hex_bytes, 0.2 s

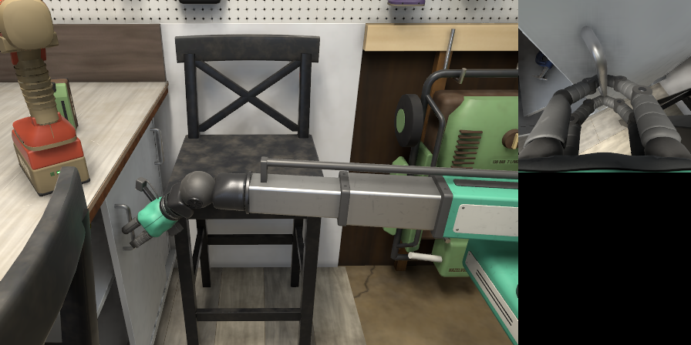R -290 590 791, -69 66 31, 41 1 91, 0, tips 19 -7 146, 18 3 145, -18 3 144, -18 -6 145. Camera 1137, 0 48 88, 100 0 0

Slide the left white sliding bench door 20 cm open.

7FB7FA8068047EB7FCFFF8037DE7FE80081080080081580A8007DB80D
